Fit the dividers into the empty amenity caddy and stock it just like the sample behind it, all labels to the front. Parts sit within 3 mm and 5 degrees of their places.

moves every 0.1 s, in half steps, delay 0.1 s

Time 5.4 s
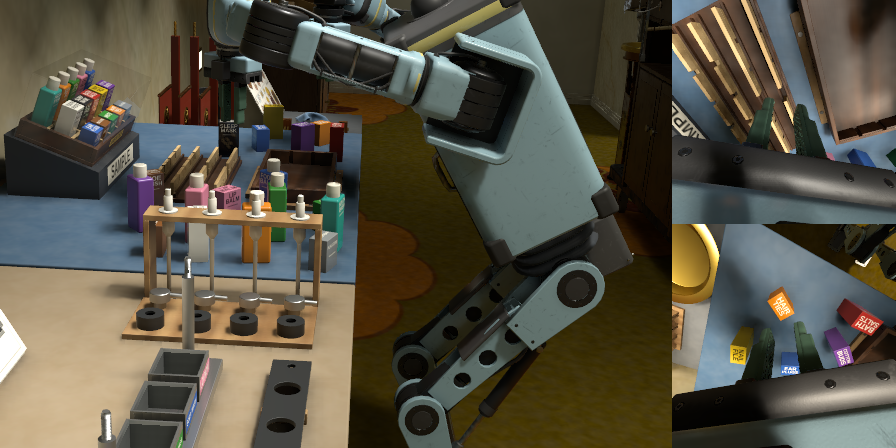C518 R500590798500600500559500419024e547570848 L455598713500600501583500444024e480546640

R413504446501454501500e396502464 L433546490500440500500
R410504443500452500500e402496459 L427550487499440501500
R410504443500452500500e413486456 L434544489499452501500
R411504445500452500500e425470454 L448536493501472501500
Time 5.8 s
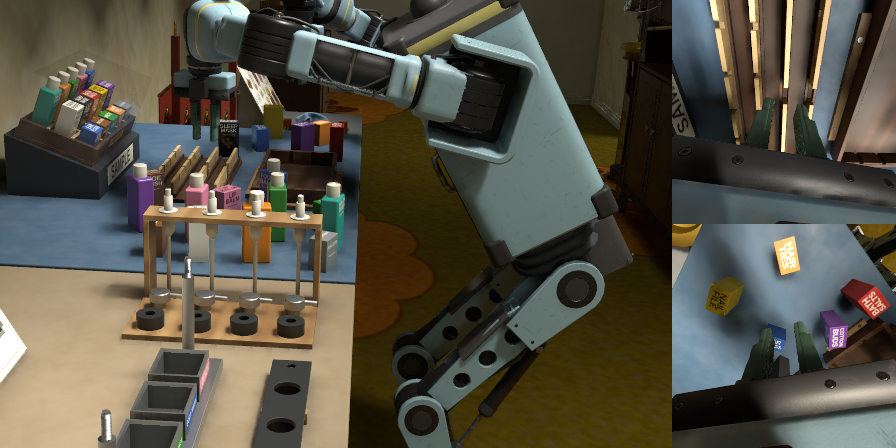C518 R482590787500600500582500443024e526569840 L441608710500600500599500483024e479552644

R408504445500452500500e431462452 L468522497501490501500
R408504445499454501500e435458448 L486508496
R411504445499458501500e441458445 L499502499
R410500446500462503500e440468438
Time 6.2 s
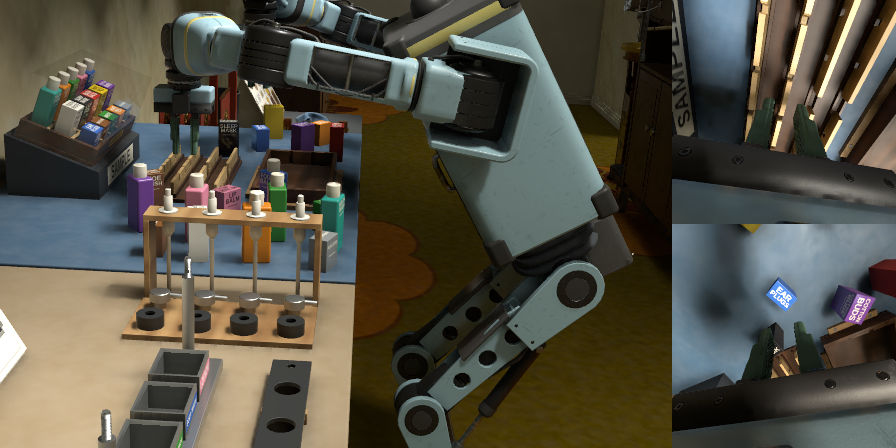C518 R462592775501600500597499476024e510562829 L433614709500600500600500496024e478556647

R421504453500474503500
R437506462499486501500
R460502476499494501500 L500498500500498500500
R484502490
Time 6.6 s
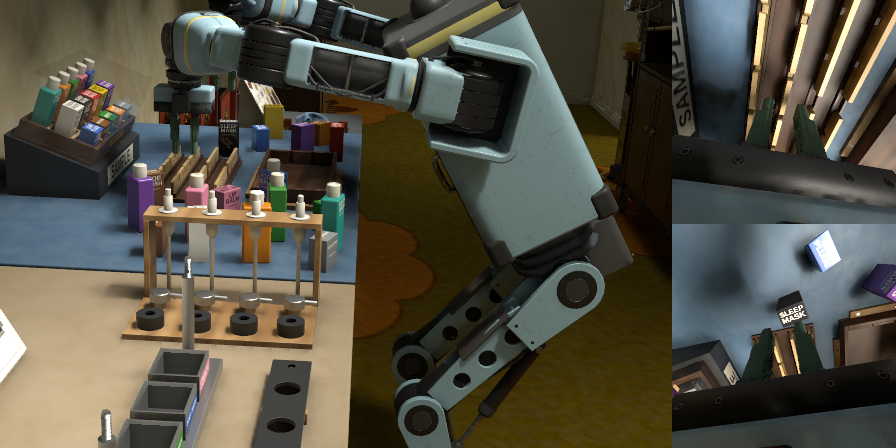C518 R445592764500600500600500496024e498557816 L433613709500600500600500496024e478555647

hold
hold
hold
hold
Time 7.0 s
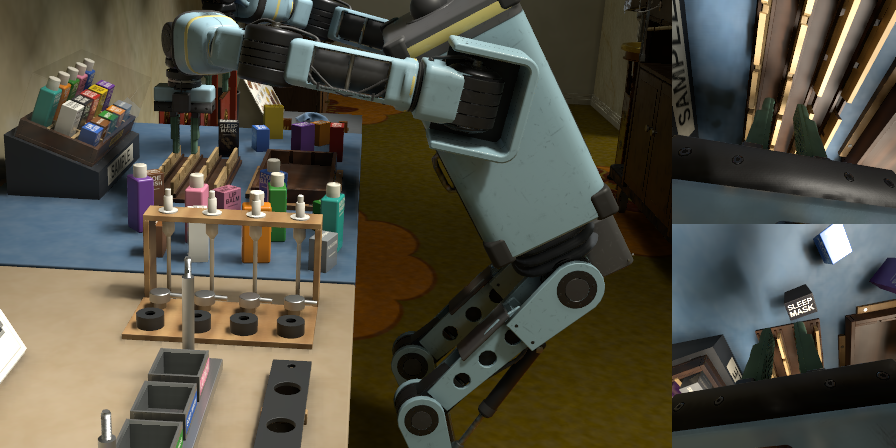C518 R443592763500600500600500497024e497557814 L433613709500600500600500497024e479555647

hold
L500500503
hold
hold
L500504500
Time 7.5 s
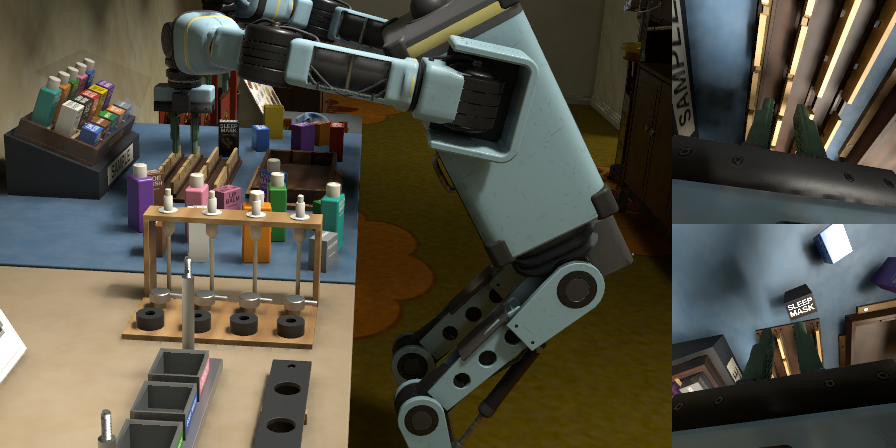C518 R443592763500600500600500497024e497557814 L433613709500600500600500497024e479555647

L501520501499502501500
L501538501
L501542501
L500536500
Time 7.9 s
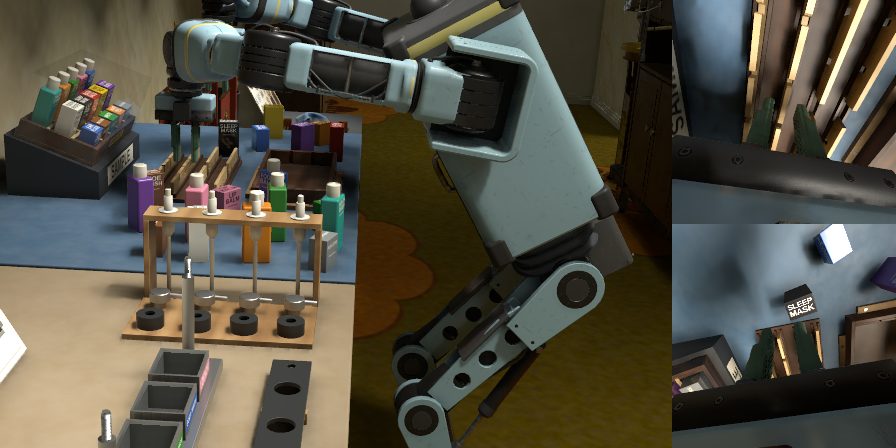C518 R443592763500600500600500497024e497557814 L434618709500600499600500496024e478558647

L500522500
hold
hold
L500500500500500500476
hold
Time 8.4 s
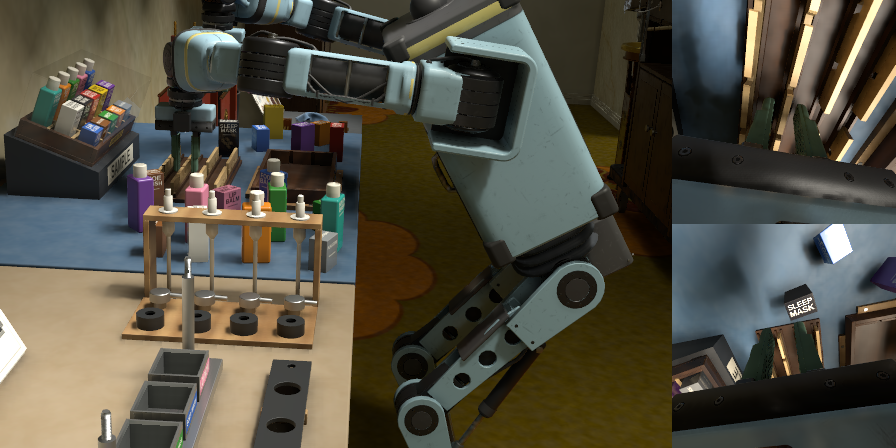C518 R443592763500600500600500497024e497557814 L434623709500600499600500496024e478560647

hold
hold
L500496500
L500486500
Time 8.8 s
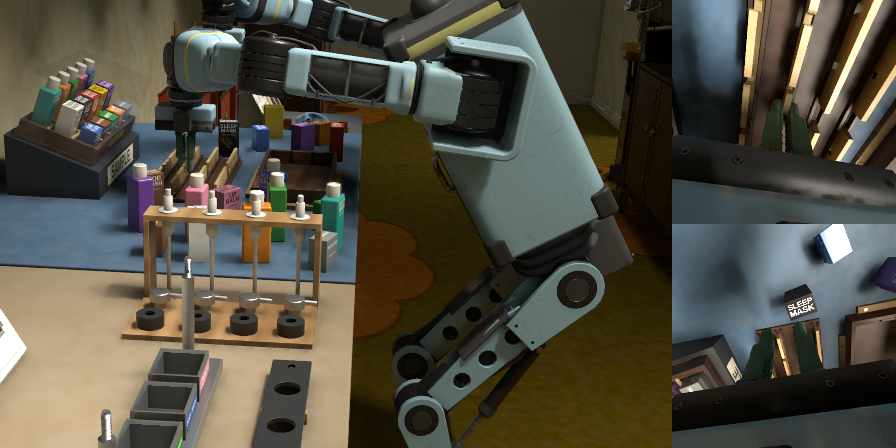C518 R443592763500600500600500497024e497557814 L434623709500600499600500496005e478560647

L503472500
L517452498e504462489
L537440497
L563450495
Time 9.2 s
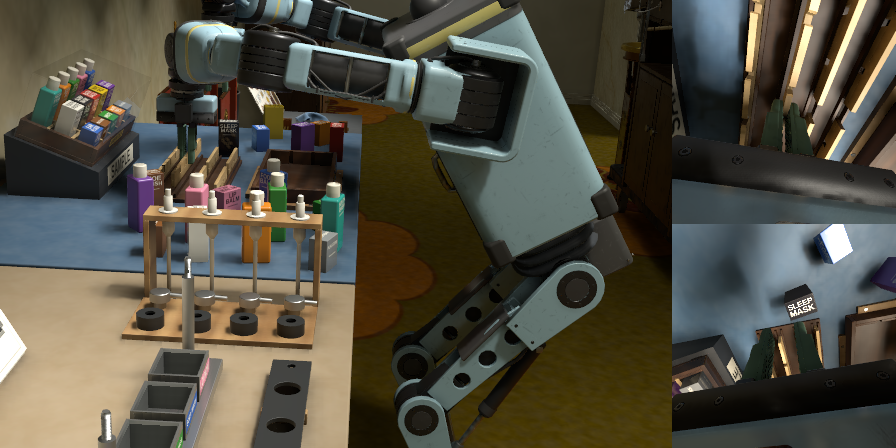C518 R443592763500600500600500497024e497557814 L435617709499600500600501496005e478556646

L584470495
L593486493
L594494494
L597498495
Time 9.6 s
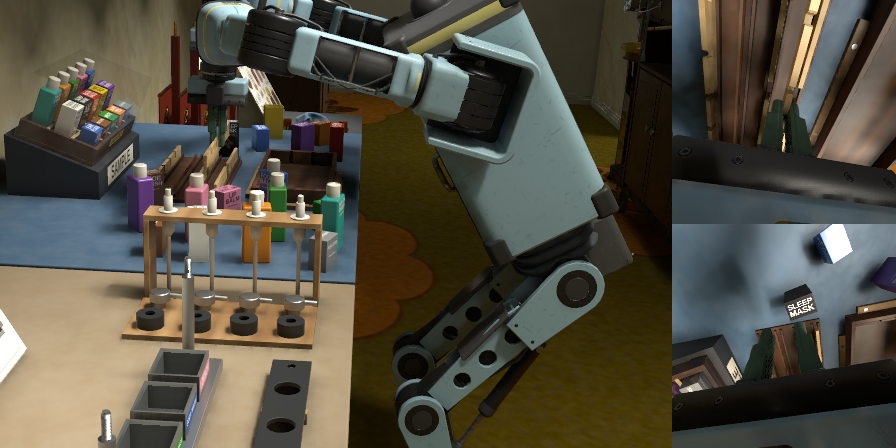C518 R443592763500600500600500497024e497557814 L449609708499600500600501496005e480548637

L597498495500500497500
L597498495e507482483
L594498494e508478491
L595498496
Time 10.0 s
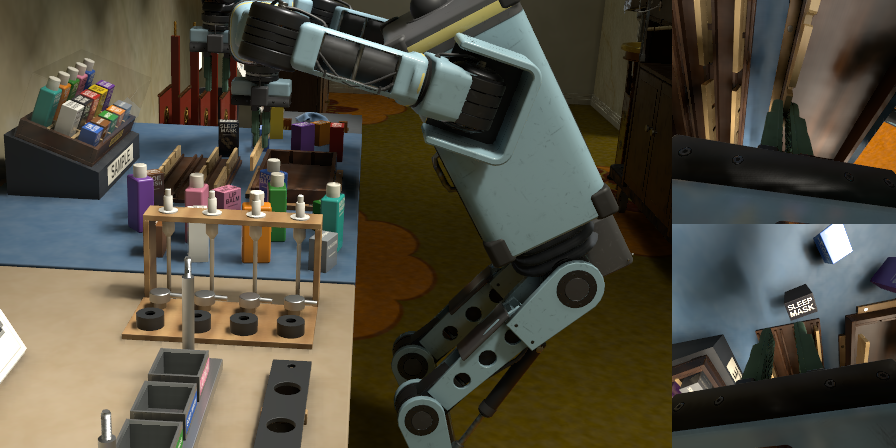C518 R443592763500600500600500497024e497557814 L473608707499600500600501496005e481545632

L590500496
L568512496
L544522498
L521518500
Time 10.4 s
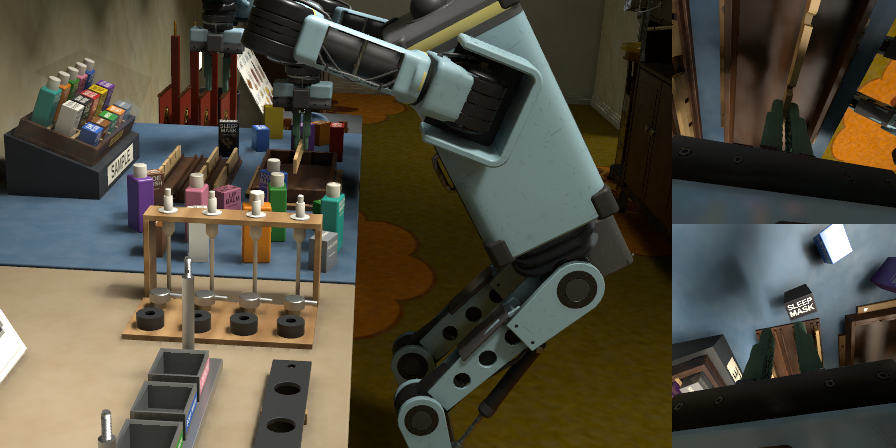C518 R443592763500600500600500497024e497557814 L490609707499600500600501496005e482542632

L507506499
hold
hold
L496506504504498499500
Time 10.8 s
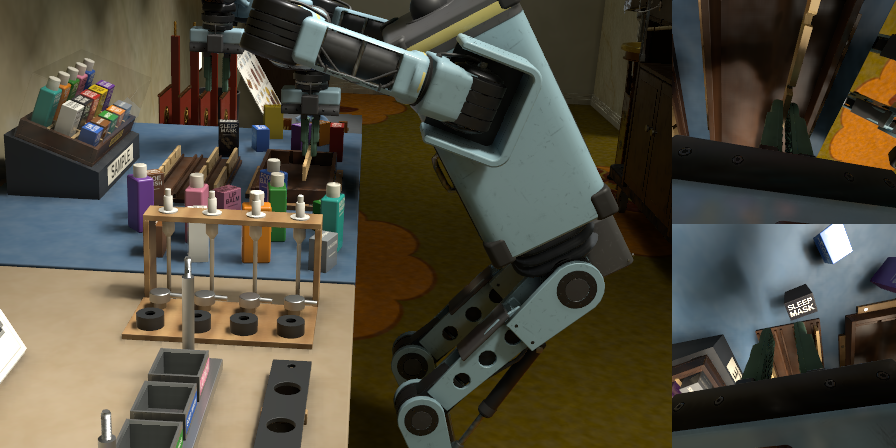C518 R443592763500600500600500497024e497557814 L494611707500600500600500496005e482543632

L492512509508498501500
L494516508
L500514503503498500500
L503512500
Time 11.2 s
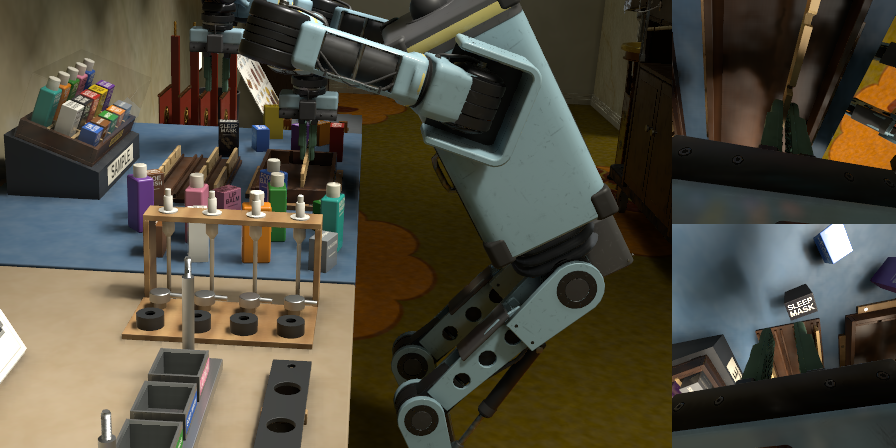C518 R443592763500600500600500497024e497557814 L493614708500600504600500497005e481545632

L506510500500496500500
L504512496497496500500
L502512493497498500500
L503510492496500498500
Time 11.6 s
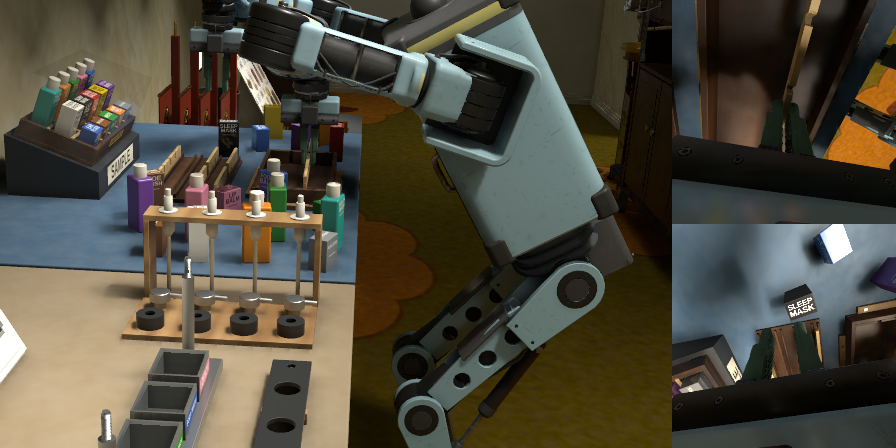C518 R443592763500600500600500497024e497557814 L494616708499600503600501499005e481546632

L504506496494502500500
L504506499496504501500
L504508499497504500500
L500514500496502498500
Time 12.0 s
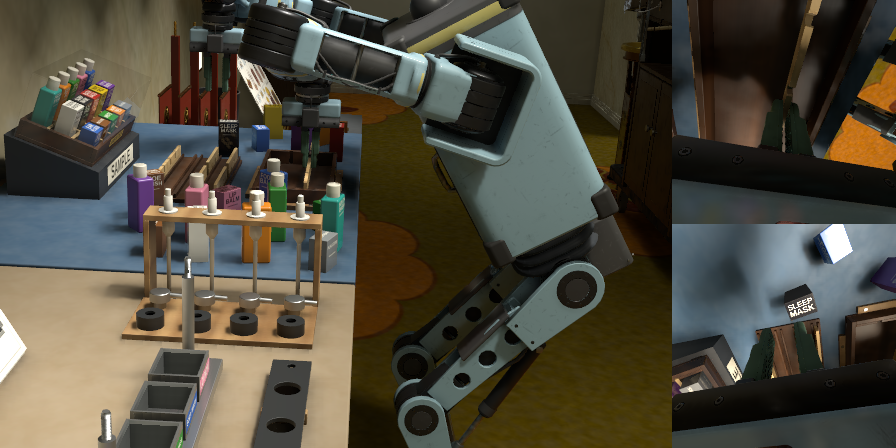C518 R443592763500600500600500497024e497557814 L495618707499600501600501497005e481546633

L496518504497500500500
L496512504
hold
hold
